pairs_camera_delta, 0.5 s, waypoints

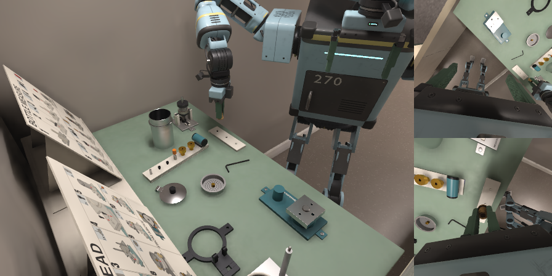R 49 -92 1023, 3 80 60, 34 -57 75, 17. L 350 -161 635, 2 79 61, -93 -21 31, 110. Camera 666, -3 -79 -61

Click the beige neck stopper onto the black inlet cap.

R: position x=-140 y=-103 z=+53 rotation rx=+0.5 ry=-0.1 rz=+0.2 grip=-8 | L: position x=+0 y=+0 z=+0 rotation rx=+0.0 ry=+0.0 rz=+0.0
